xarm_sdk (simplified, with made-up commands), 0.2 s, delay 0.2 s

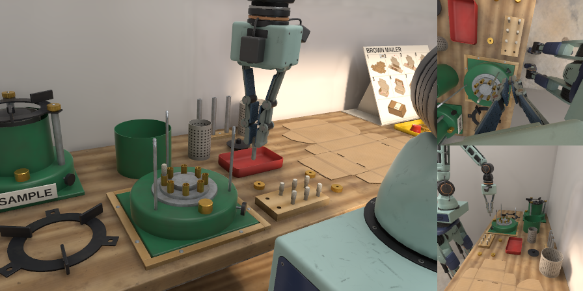R 343 11 186, 1 0 -100, -91 -41 -1, 9. Base. Camera -112 361 398, 79 -48 -39, -50 -87 5
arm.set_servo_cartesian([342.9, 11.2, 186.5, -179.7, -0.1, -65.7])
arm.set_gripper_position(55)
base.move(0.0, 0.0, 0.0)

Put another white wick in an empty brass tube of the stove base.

arm.set_servo_cartesian([372.2, 83.4, 177.1, -179.6, -0.3, -46.7])
arm.set_gripper_position(0)
base.move(-0.2, 0.1, 0.0)
